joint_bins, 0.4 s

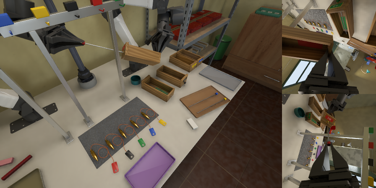R joints 96 -36 124 31 135 104, 114 19 1071, 63 70 -34, 14 33 93, 10. L joints -39 -27 122 76 36 -51, 255 306 958, 59 -57 -57, 43 82 -37, 7. Camera 650 -97 1301, -54 41 -74, 62 78 -2

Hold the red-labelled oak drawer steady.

95 169 130 75 98 109 19 128 128 128 128 128 129 6
